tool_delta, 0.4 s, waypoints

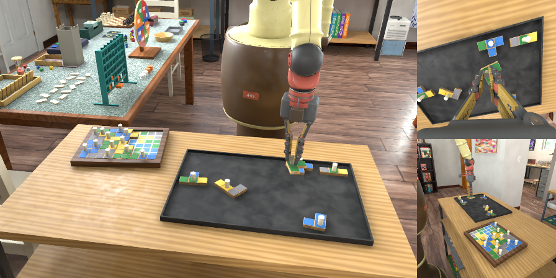R 240 574 886, 0 100 -1, 93 0 -36, 11. Camera 668, 0 51 86, 100 0 0

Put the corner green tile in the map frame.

R483347485500501445489
